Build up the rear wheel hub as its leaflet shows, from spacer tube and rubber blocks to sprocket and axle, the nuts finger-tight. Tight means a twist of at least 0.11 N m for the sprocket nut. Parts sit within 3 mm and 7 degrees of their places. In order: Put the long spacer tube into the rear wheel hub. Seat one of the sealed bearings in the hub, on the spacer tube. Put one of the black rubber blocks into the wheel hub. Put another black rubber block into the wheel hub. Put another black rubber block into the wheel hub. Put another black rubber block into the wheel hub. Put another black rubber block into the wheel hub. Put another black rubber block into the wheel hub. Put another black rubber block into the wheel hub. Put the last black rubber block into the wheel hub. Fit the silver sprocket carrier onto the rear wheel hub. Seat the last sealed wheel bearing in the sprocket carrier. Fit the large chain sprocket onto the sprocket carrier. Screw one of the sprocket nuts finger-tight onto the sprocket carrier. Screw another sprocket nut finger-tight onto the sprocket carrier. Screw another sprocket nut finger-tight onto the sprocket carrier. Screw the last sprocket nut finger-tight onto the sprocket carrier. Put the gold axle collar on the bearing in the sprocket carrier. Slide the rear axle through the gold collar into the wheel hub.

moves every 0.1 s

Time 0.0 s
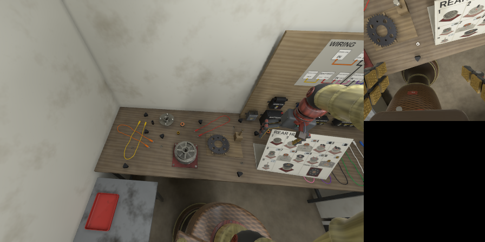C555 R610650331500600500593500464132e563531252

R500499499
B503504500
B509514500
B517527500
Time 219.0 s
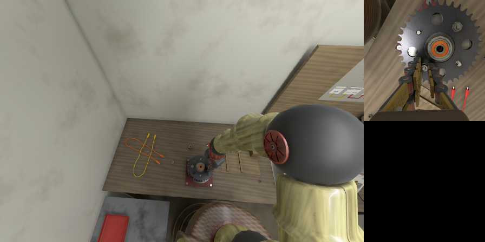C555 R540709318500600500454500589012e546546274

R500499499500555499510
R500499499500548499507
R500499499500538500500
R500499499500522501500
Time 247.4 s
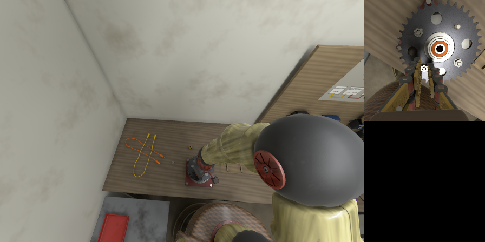C555 R527709308500600500590500544011e539544268

R500498499500559500500
R500499499500557500510
R500498499500550500508
R500498499500540500500
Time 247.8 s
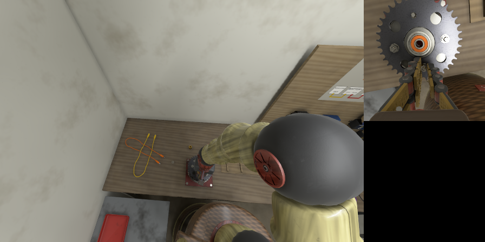C555 R527709308500600500595500468011e539544269

R500498499500523500500
R500498499500505500500
R500499499500485500500
R501499499500468500500
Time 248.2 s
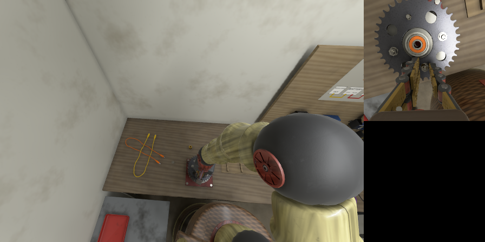C555 R527709308500600500596500471019e539544269

R501499498500455500500
R501498498500446500500
R500498499500442501500
R500498499500441501500
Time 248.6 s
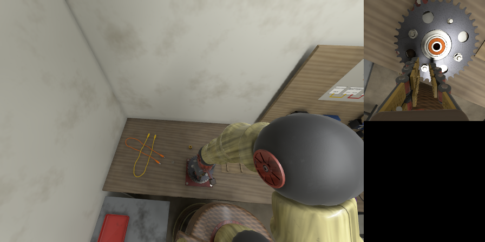C555 R527709308500600500587500548019e539544269

R501499499500441500500
R501499499500441500500
R500499499500442500500
R500498499500442501500
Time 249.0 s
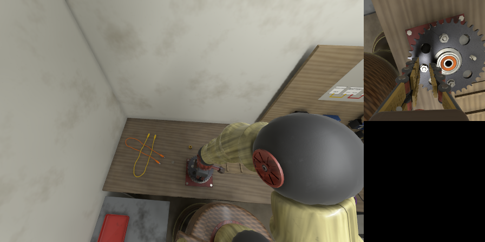C555 R527709308500600500519500598019e539544269

R501498498500441501500
R501499498500441500500
R501499499500441500500
R500498499500442501500
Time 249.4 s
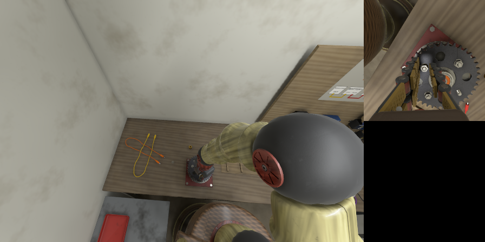C555 R527709308500600500436501577019e539544269

R500498499500442501500
R501499498500443501481
R501499499500450500500
R501498499501460500500
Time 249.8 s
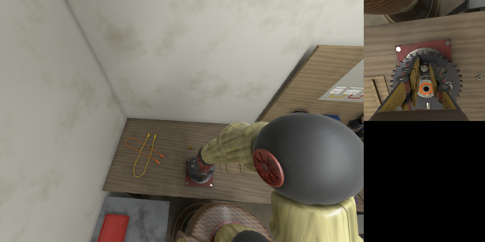C555 R527709308500600500400500509019e539544269

R500498499501477500500
R500499498500492500500
hold
R501499499
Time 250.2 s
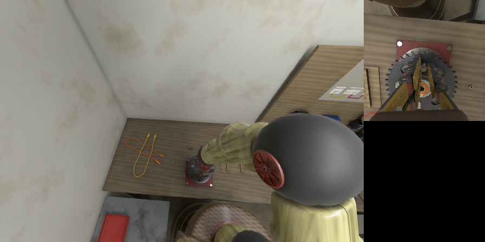C555 R527709308501600500400501495012e539544269

hold
hold
R501499499500516500500
R501499499500533500500
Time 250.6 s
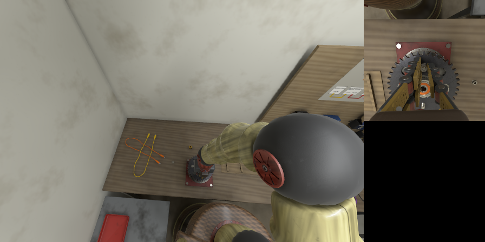C555 R527709308500600500401500512011e539544269

R501499499500546500500
R501499499501554500500
R501499498501558499500
R501499498500559499500
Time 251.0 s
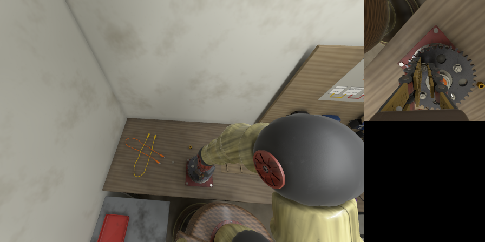C555 R528709308500600501440500580011e539544268

R500499498500559500500
R500499498500558500500
R500499498500558500500
R500499498500559500500
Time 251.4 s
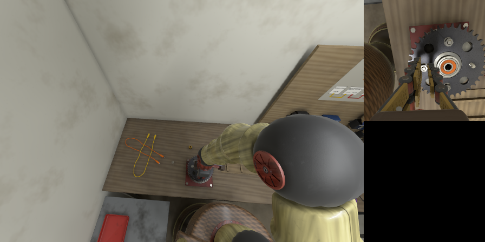C555 R527709308500600500523500597011e539544268

R500499498500559500500
R500499498500559500500
R499499498500559500500
R499499498500558500500
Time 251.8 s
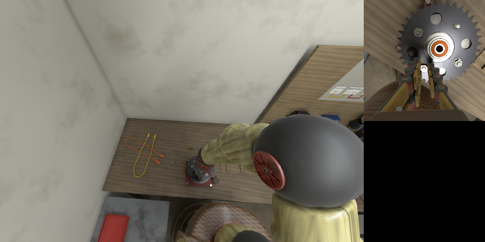C555 R527709308501600500594499535011e539544268

R499499499500558500500
R499499499500558500510
R499499499500551500507
R499499499500540501500
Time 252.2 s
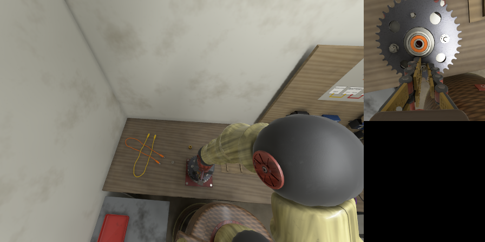C555 R527709308501600500595499467012e539544268

R499499499500523501500
R500498499500505500500
R501498500500485500500
R501498499500468501500
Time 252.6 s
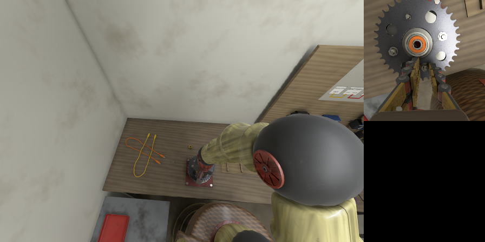C555 R528709308500600499595500470018e540544268

R501499499500454501500
R501499499501446500500
R500498499501442500500
R500498498500441500500
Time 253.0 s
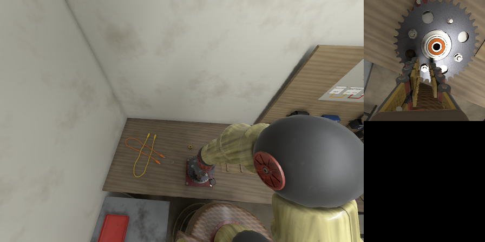C555 R527709308500600500587500549018e539544268

R501499499500441500500
R501499499500441501500
R501498499500442501500
R500498499500442500500
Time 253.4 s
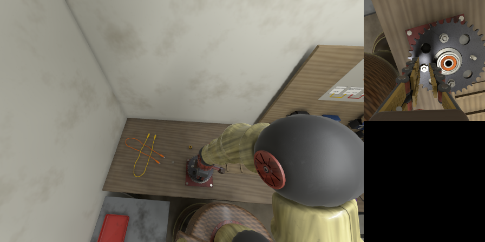C555 R528709308500600500519500598018e540544268

R500499499500441500500
R500499499500441500500
R501498499500441500500
R501498499500441501500
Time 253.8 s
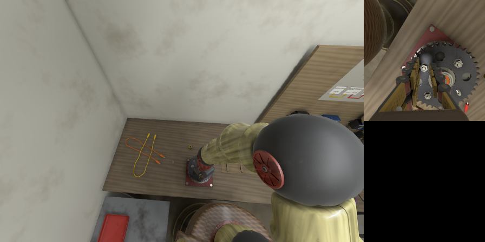C555 R527709308500600500436500577018e539544268

R501499498500442501500
R501499498500443500482
R500498499500450500500
R500498499500460501500
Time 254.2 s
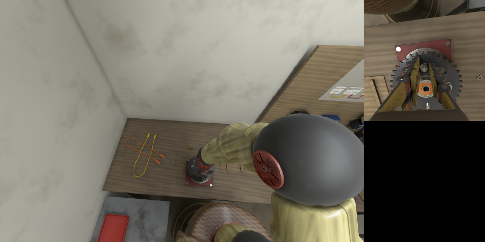C555 R527709308500600500400500509016e539544269

R500499499500477501500
hold
hold
hold
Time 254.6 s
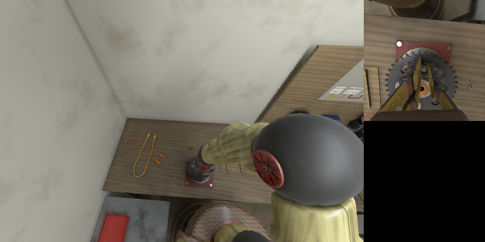C555 R527709308500600500400500496012e539544269

hold
hold
R501499499501515500500
R501499499501533500500
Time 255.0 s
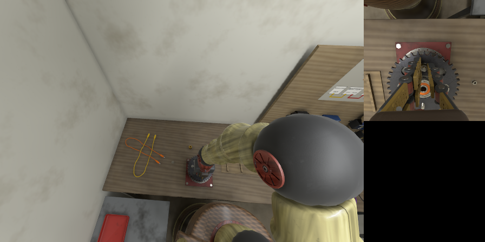C555 R527709308500600500401500512011e539544269

R501499499500546499500
R501498499500554499500
R501498499500558499500
R500498498500559500500
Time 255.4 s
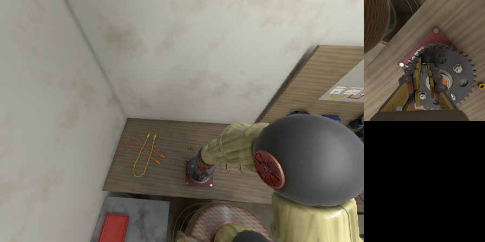C555 R528709308500600500440500580011e539544268

R500498498500559500500
R500498498500558500500
R500498498500558500500
R500498498500559500500
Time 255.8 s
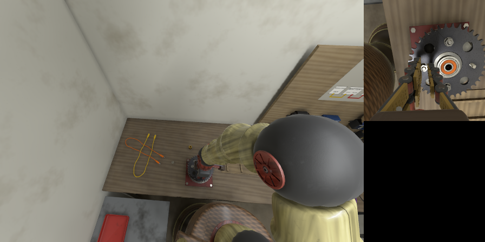C555 R527709308500600500523500597011e539544268

R500498498500559500500
R500498498500559500500
R499498499500559500500
R499498499500559500500
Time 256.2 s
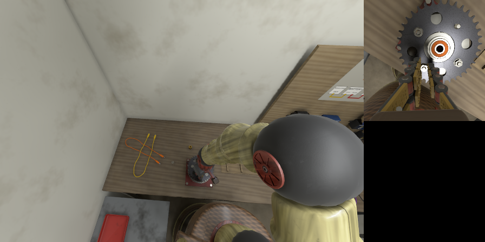C555 R527709308500600500594500534011e539544268

R499498499500558500500
R499498499500557500510
R499498499500550500507
R499498499500540500500
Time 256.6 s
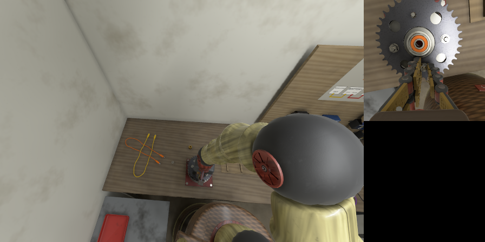C555 R527709307500600500595500468013e539544269

R499498499500523500500
R500498499500505500500
R501498499500485501500
R502498499500469501500
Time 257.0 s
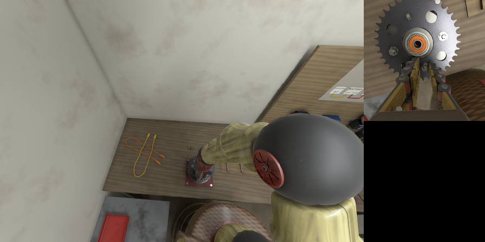C555 R527709308500600499596500470019e539544269

R501499499500455500500
R501499499500445500500
R500499499500442501500
R500498499500442501500
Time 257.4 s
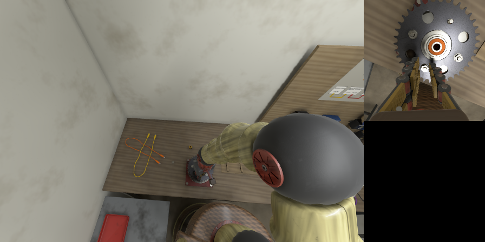C555 R527709308500600499588500548019e539544269

R501498498500441500500
R501498498500441500500
R501499499500441501500
R500499499500441501500
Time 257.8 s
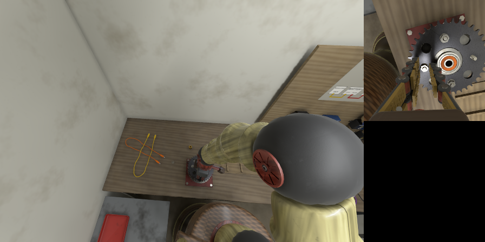C555 R528709308500600499518501598019e539544269

R500499499500442501500
R501498499500442500500
R501498499501441500500
R500498499501441501500
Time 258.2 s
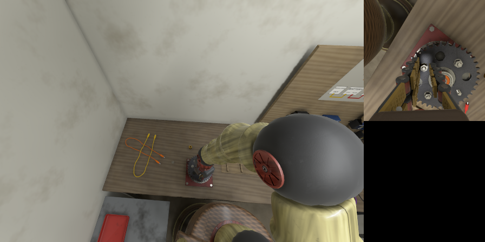C555 R527709308500600500436500577019e539544268

R500499498500441501500
R501499499500443500481
R501499499500450500500
R500498499500460500500
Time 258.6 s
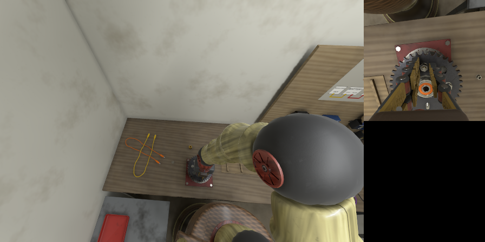C555 R527709308500600500400500509019e539544269

R501498499500477500500
hold
hold
hold
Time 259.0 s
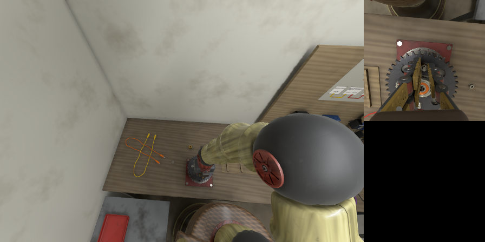C555 R528709308500600500400500495012e539544269

hold
hold
R500499498500515500500
R500499498500531500500
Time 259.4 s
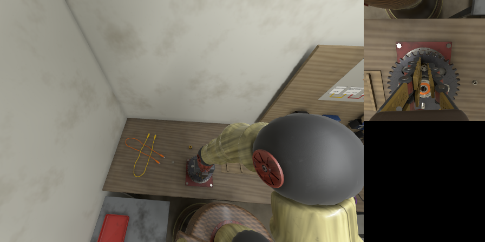C555 R527709308500600500401500511012e539544269

R500499498500544500500
R500499498500552500500
R500499498500555500500
R500499498500556500500
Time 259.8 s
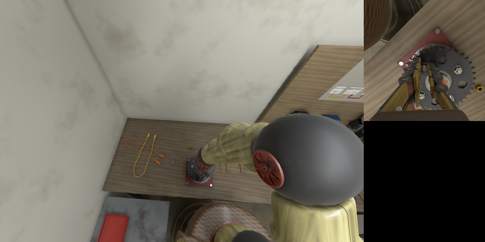C555 R527709308500600500435500576012e539544268

R500499498500556500500
R500499499500556499500
R499499499500556499500
R499499499500556500500
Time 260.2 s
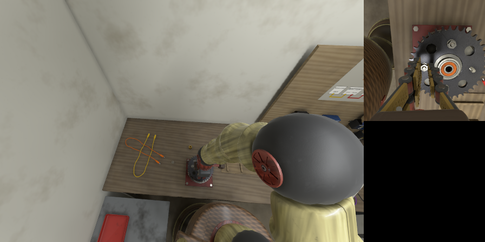C555 R527709308501600500513500599012e539544269

R500499499501556500500
R500499499501554500500
R500499499500548500500
R500499499500539501500
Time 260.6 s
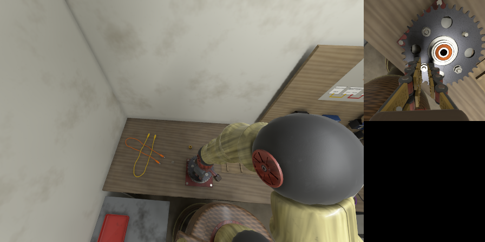C555 R527709308501600499576500564011e539544269

R500499499500523501500
Re497498506
R499499499500502500500
hold
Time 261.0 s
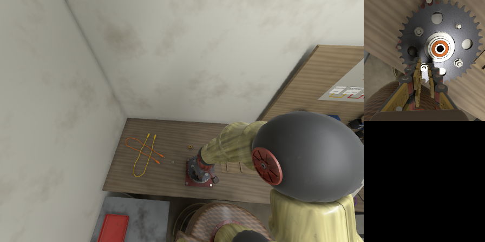C555 R527709308500600499584500554011e539544269

hold
R499499499501501500510
hold
hold
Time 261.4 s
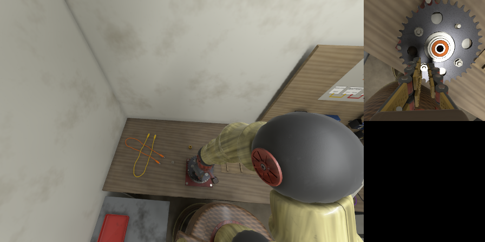C555 R527709308501600500584499554014e539544269

R500499499500500501500
R500498500
hold
hold
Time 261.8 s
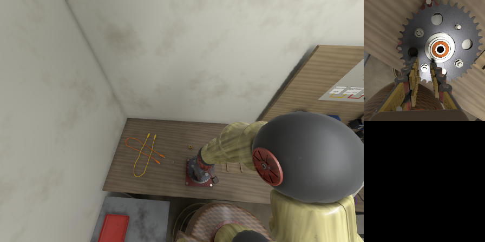C555 R527709308500600500584500554022e539544269

R501499498
hold
hold
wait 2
R500491499500498500504
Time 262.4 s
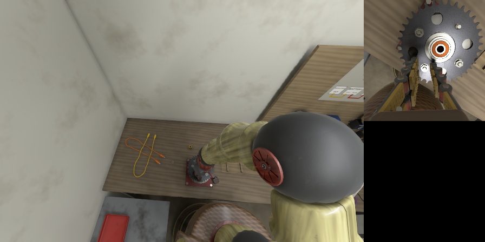C555 R527709308500600500584500554022e539544269

R499483500500496500500
R493477504500491500500
R485476509500486500500
R473485518500481500500
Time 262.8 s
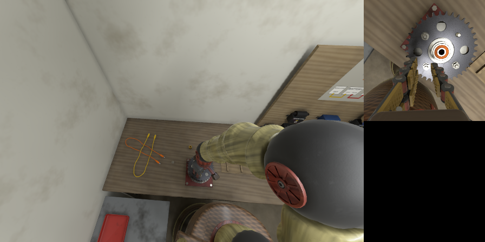C555 R524701310500600500577500564026e540540263

R463496526500478500500
R457508531499475500500
R454516532500473501500
R455522530500473501500
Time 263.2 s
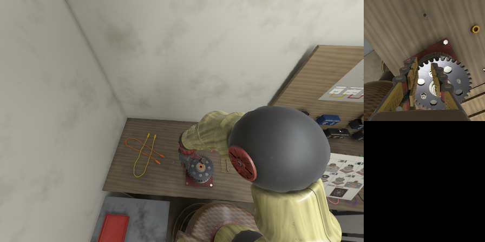C555 R506704323501600499549500587026e530546274

R458526528501473501500
R463533525501473501500
R469538520501474502500
R479537514501478502500
